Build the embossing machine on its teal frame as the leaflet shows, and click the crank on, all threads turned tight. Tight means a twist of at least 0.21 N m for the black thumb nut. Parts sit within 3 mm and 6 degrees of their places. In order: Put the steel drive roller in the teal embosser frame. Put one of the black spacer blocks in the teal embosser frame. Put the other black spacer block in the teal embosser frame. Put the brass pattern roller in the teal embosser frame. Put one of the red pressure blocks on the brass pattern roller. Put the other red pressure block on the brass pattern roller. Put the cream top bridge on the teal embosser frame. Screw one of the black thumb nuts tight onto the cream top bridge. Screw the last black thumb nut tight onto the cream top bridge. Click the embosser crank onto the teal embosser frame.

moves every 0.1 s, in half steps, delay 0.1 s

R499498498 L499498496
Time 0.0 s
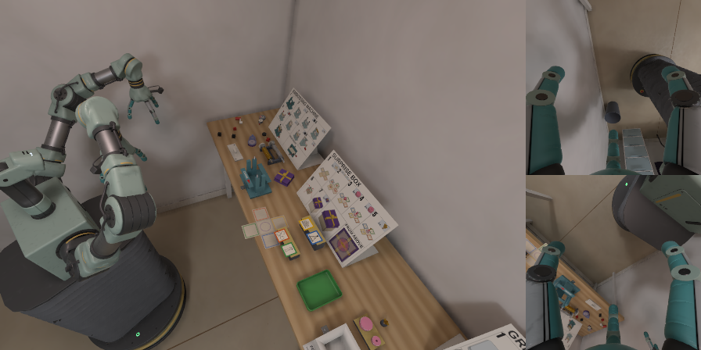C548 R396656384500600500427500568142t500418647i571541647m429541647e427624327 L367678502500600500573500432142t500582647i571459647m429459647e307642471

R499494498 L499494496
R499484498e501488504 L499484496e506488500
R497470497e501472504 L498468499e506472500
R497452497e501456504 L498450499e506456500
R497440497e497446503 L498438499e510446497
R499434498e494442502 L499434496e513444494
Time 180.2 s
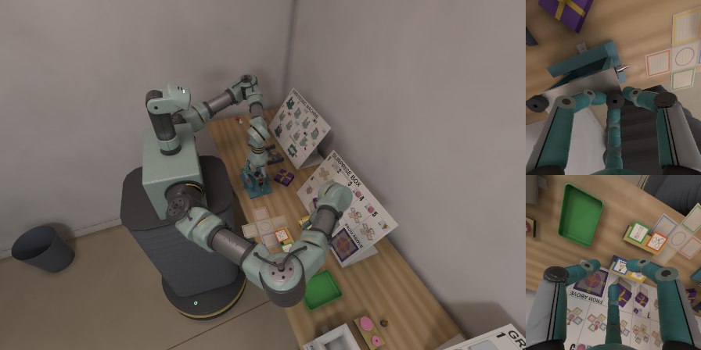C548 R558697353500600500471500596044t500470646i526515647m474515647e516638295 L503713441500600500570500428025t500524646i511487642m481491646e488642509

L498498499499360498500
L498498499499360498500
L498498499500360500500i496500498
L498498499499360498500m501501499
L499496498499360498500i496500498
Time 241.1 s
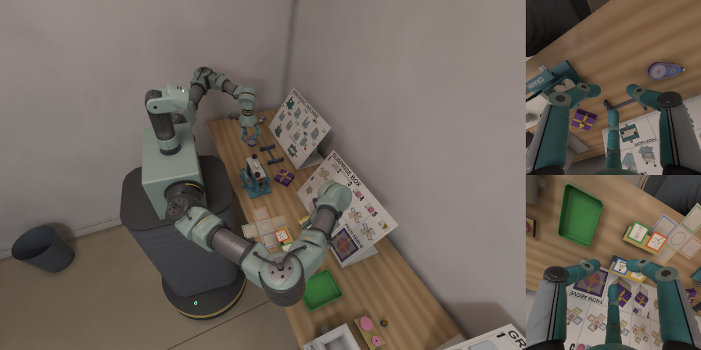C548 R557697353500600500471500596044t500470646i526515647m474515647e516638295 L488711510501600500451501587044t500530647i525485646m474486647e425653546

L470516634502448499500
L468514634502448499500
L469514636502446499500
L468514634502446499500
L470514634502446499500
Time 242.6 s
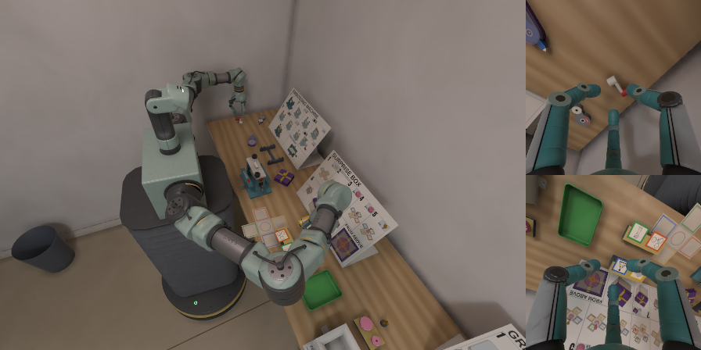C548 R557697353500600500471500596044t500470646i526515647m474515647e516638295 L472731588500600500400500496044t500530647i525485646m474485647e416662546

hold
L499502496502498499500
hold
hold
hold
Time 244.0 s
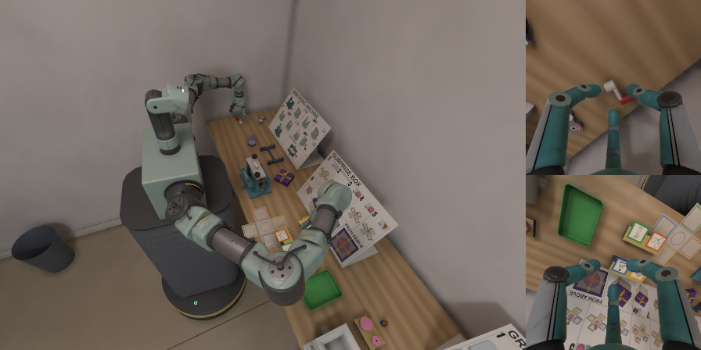C548 R557697353500600500471500596044t500470646i526515647m474515647e516638295 L472736588500600501400500493044t500530647i525485646m474485647e416663546

hold
hold
hold
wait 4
L501516496498504501500
L501534496498506501500
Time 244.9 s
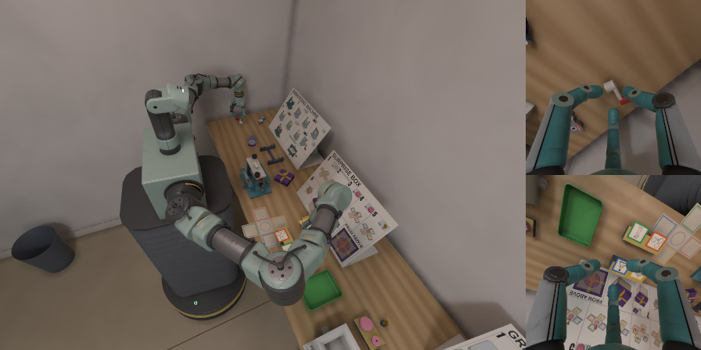C548 R557697353500600500471500596044t500470646i526515647m474515647e516638295 L472736588500600501400500493035t500523647i523487646m477487647e416663546

L503548495
L499548498500504500500
L499542498
L498534499
L499520496
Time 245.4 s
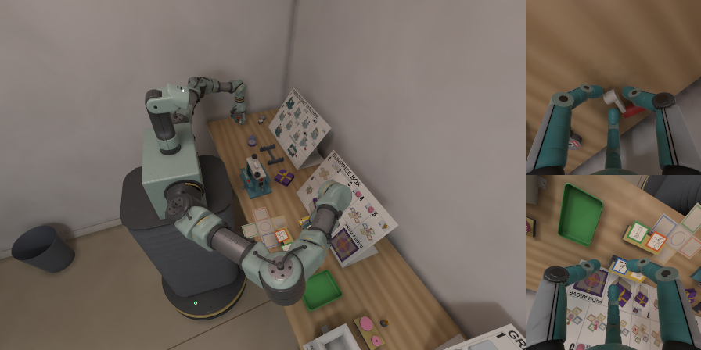C548 R557697353500600500471500596044t500470646i526515647m474515647e516638295 L473747588500600500400500497035t500523647i523487646m477487647e420666546

L499508496
hold
hold
Lt500490500i492504501m509505500
hold
Lt500489499i494504500m510506499
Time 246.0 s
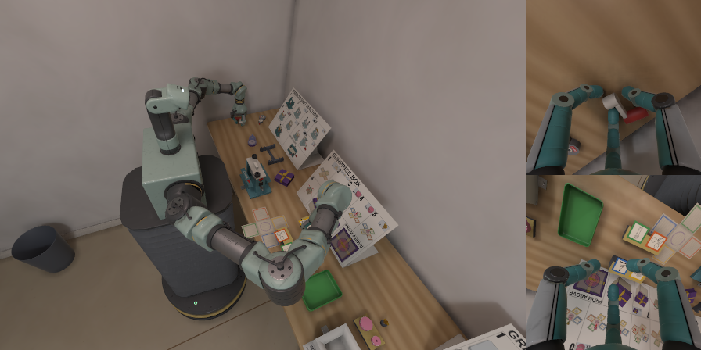C548 R557697353500600500471500596044t500470646i526515647m474515647e516638295 L473748588500600500400500497031t500521647i521488647m478487647e420667546

Lt500495499i495504499
Li493504498m506503499
Li492505497m507504498
Lt500498498i491506496m507504497
Lt500498497i490506494m508504495
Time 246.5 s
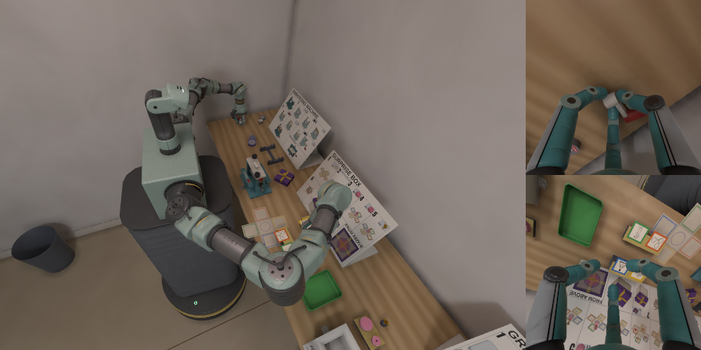C548 R557697353500600500471500596044t500470646i526515647m474515647e516638295 L473748588500600500400500497017t500514647i516491648m484491648e420667546

Lt500497497i489505493m508504494
Lt500496497i489503493
hold
hold
hold
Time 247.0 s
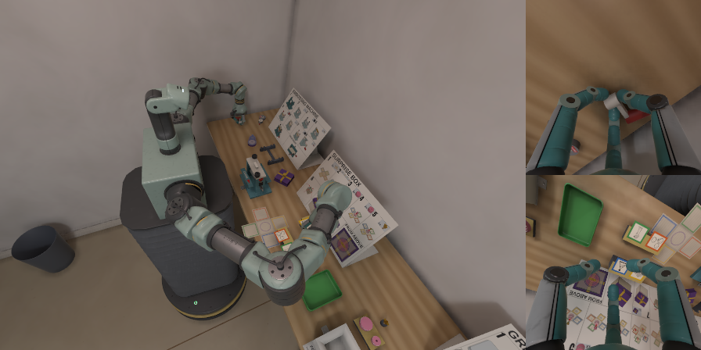C548 R557697353500600500471500596044t500470646i526515647m474515647e516638295 L473748588500600500400500497017t500514645i515492645m484492646e420667546

L499468498
L499436498
L499396498
L497374497
L497366497
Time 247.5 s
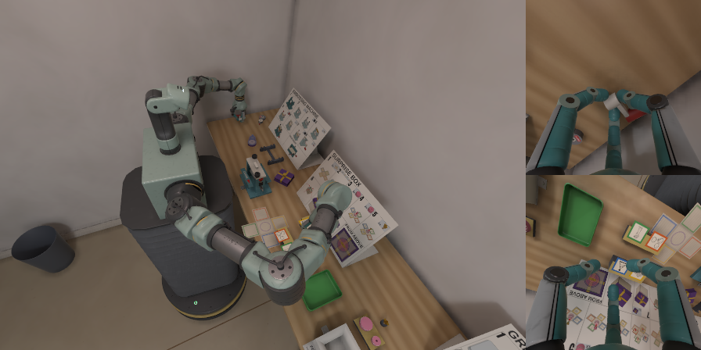C548 R557697353500600500471500596044t500470646i526515647m474515647e516638295 L473740588500600500400500497016t500514645i514492645m484492646e418664546

L497374497
L499414498
L499454498
hold
hold
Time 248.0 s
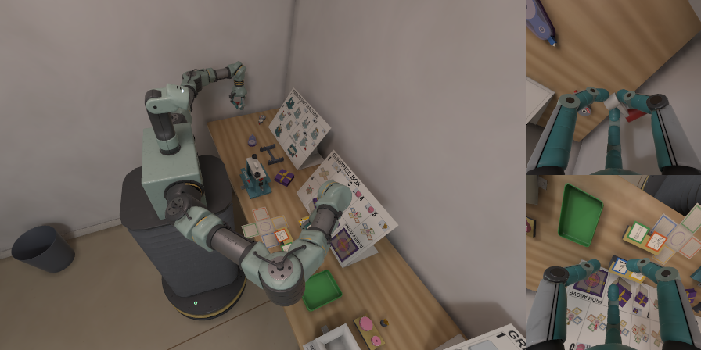C548 R557697353500600500471500596044t500470646i526515647m474515647e516638295 L473718588500600500400500497016t500514645i514492645m484492646e415658546

hold
L497462497
L500428492500502500500
L506398471502518499500
L513398444500540500500e497464497
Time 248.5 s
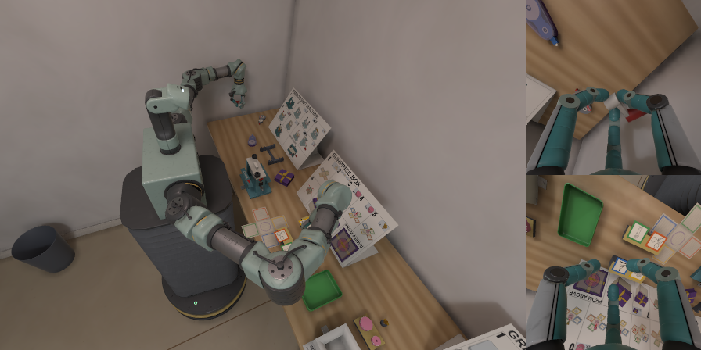C548 R557697353500600500471500596044t500470646i526515647m474515647e516638295 L473711588500600500400500497016t500514645i514492645m483492646e415655546

L521424408502568499500e482472497
L526454382501586502500
L532480366502598501500
L532492361501602502500
L534498361501604502500
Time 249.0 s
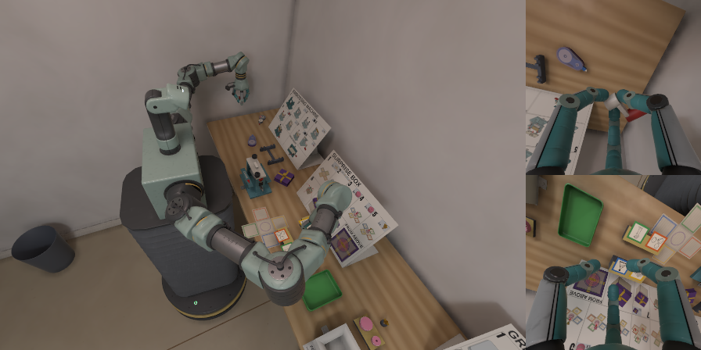C548 R557697353500600500471500596044t500470646i526515647m474515647e516638295 L478699567500600502413499550016t500514645i514492645m483492646e411652546

L534498359501604502500
L534496359500604500500
L532496359500604500500
L532496361500602500500
L532496361501602502500e563470494
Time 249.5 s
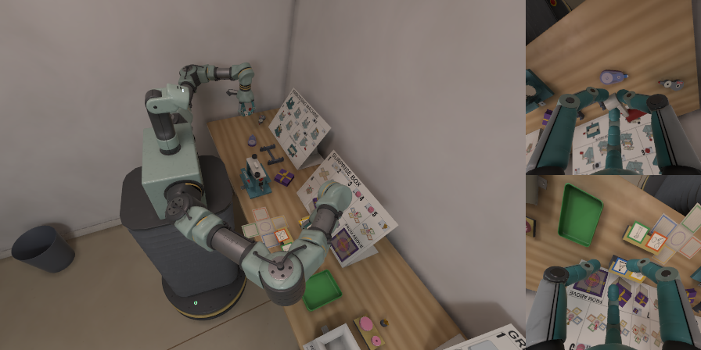C548 R557697353500600500471500596044t500470646i526515647m474515647e516638296 L486699537501600503473498596016t500514645i514492645m483492646e417650546

L532498361501602502500e574468491
L532496361501604502500e583464486
L532496361500604500500e592464479
L532496361500604500500
L532498361499602498500
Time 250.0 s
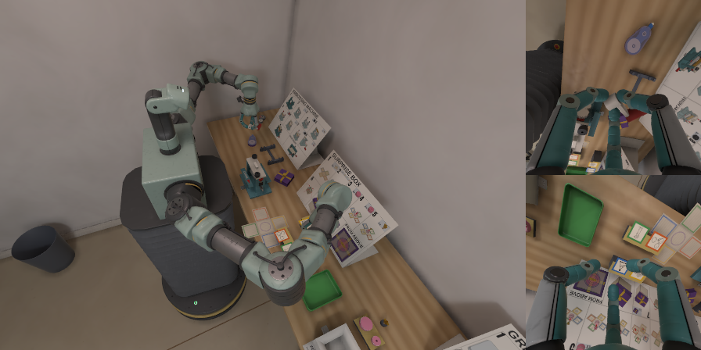C548 R557697353500600500471500596044t500470646i526515647m474515647e516638295 L493699510501600503541496591016t500514645i514492645m483492646e431644543

L533498363498602499500
L533498363498602499500
L531498364498602499500
L531496364499604496500
L531496364499604496500
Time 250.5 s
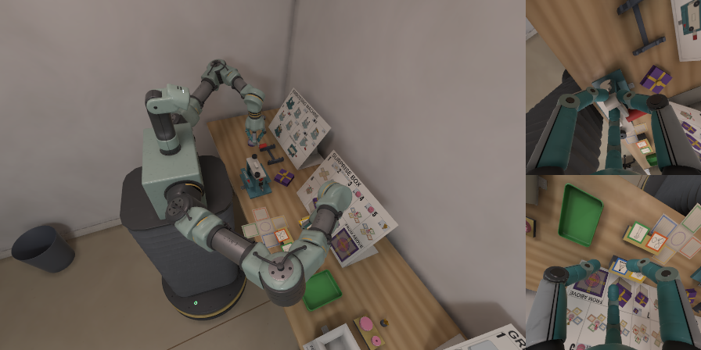C548 R557697353500600500471500596044t500470646i526515647m474515647e516638295 L500699481504600501593496536016t500514645i514492645m483493646e454637535

L533496363499604498500
L533498363498602499500
L533498363498602499500e599482402
L531498364498602499500
L532500366499604496500
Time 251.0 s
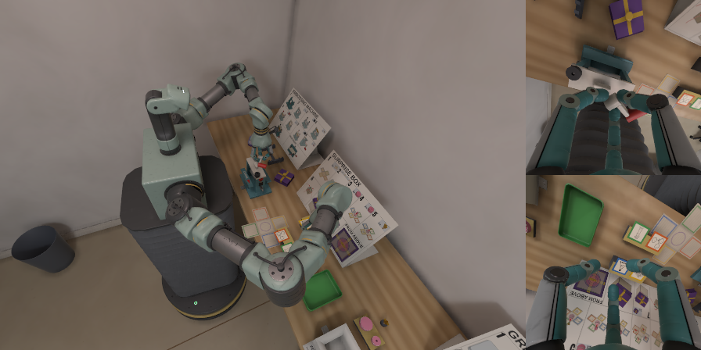C548 R558697353500600500471500596044t500470646i526515647m474515647e516638295 L508699451504600497592495461016t500514645i514492645m483493646e478633516

L531508370499602496500
L526534388499590496500
L517562416499572498500
L507588454498546499500
L500598485498526499500
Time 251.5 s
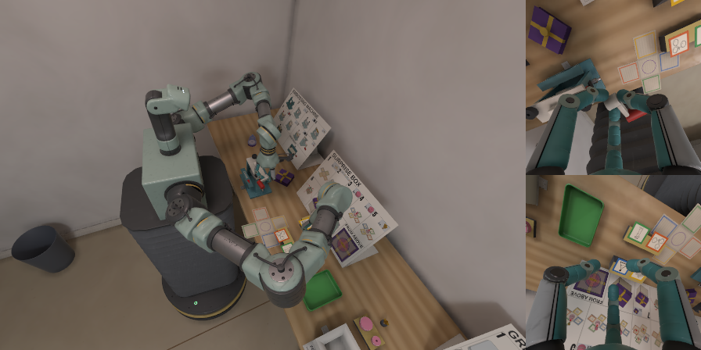C548 R558697352500600500471500596044t500470646i526515647m474515647e516638295 L514706423503600495541494409016t500514645i514492645m483493646e496636492

L492604509
L489602518
L487592520
L489576520
L488552522
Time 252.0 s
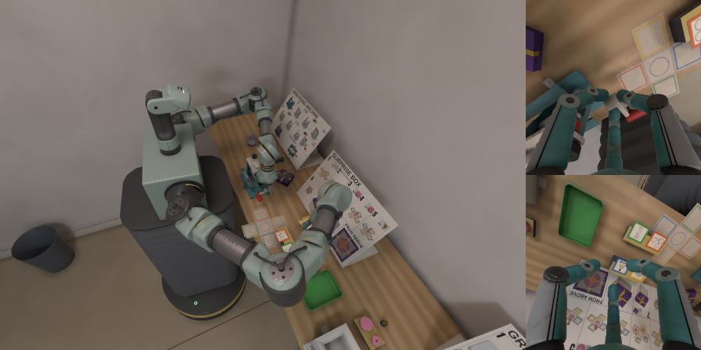C548 R557697353500600500471500596044t500470646i526515647m474515647e516638295 L514728424503600494534493406016t500514645i514492645m483493646e498650494

L486532525
L490516522
L492508517
hold
L495500506
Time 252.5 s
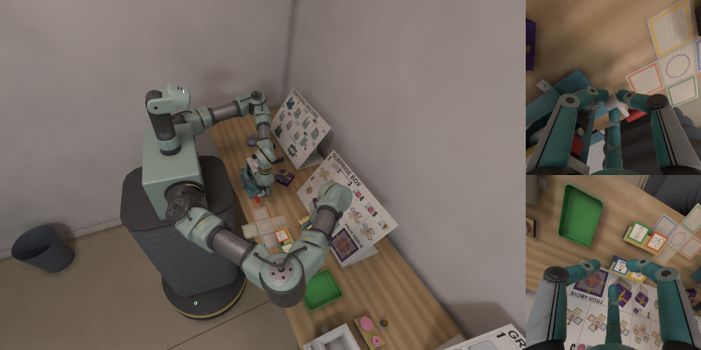C548 R557697353500600500471500596044t500470646i526515647m474515647e516638295 L512734428503600494534493406016t500514645i514492645m483493646e497653497

hold
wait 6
L497498503
hold
hold
L497498503
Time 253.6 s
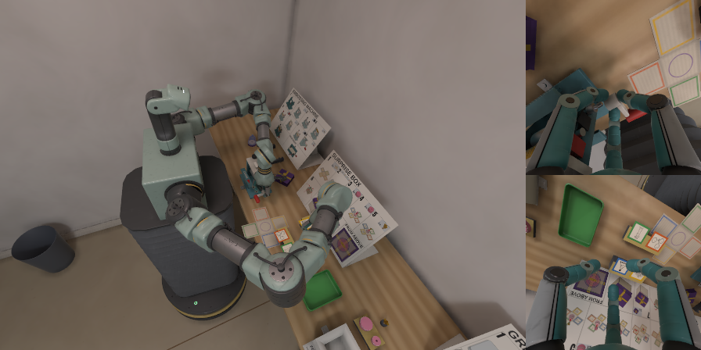C548 R557697353500600500471500596044t500470646i526515647m474515647e516638295 L512734429503600494534493406016t500514645i514492645m483493646e497653498

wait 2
L497500505500502500500
L498504507498504499500
L498506509
L497506511
L497502511499502498500
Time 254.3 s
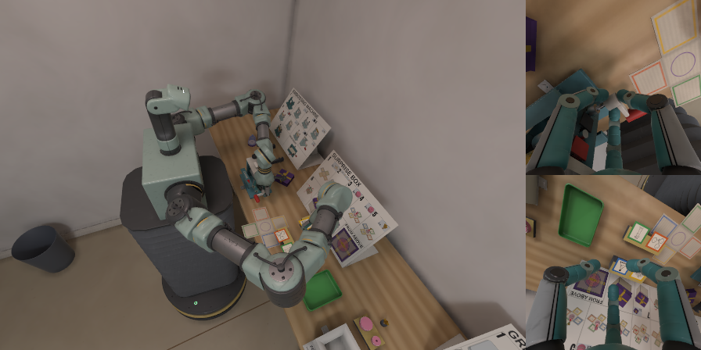C548 R557697353500600500471500596044t500470646i526515647m474515647e516638295 L512735430503600493533492406016t500514645i514492645m483493646e496654499

L495500512
L493498510
L493498510
L494498508
hold
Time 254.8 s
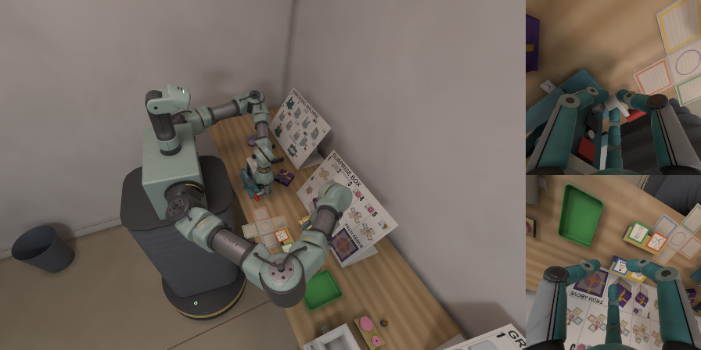C548 R557697353500600500471500596044t500470646i526515647m474515647e516638295 L511736432504600493532492406016t500514645i514492644m483493646e495654501

hold
Lt500498503i502499504m503497502
Li500500503m505496502
Lt500497503i499500503m507496502
Lt500497501i499500502m508498500
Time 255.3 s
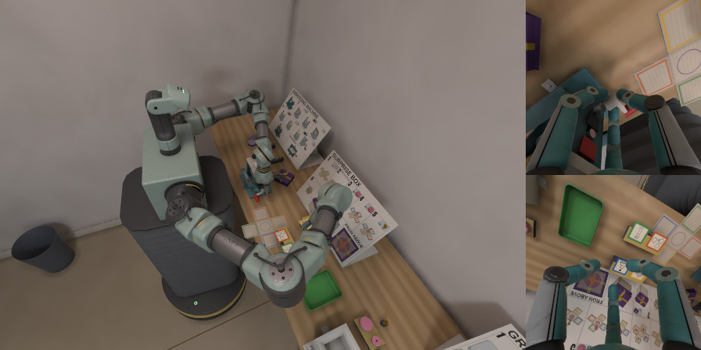C548 R557697353500600500471500596044t500470646i526515647m474515647e516638295 L511736432504600494532493406018t500514648i516491647m483490648e495654501

Lt500497498i498500500m508500498
Lt500498495i498500498m507503495
hold
hold
L496496507502500501500
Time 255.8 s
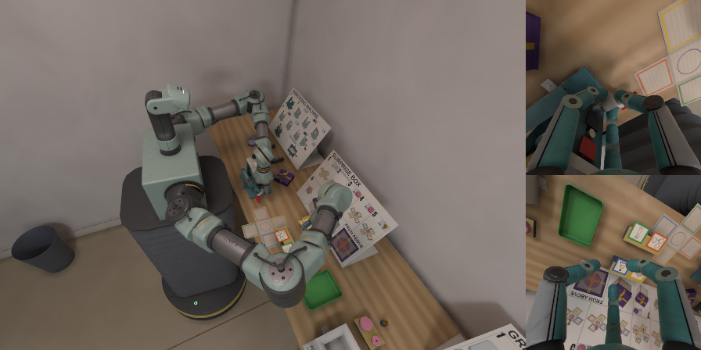C548 R557697353500600500471500596044t500470646i526515647m474515647e516638295 L511736432504600494532493406016t500512645i515491648m486489648e495654501

L494496514507500504500
L493496519510500505500
L493496519509500504500
L494496521507500504500t500501502i499500499m499502500
L492496521507502504500t500500502i498500497m498502499
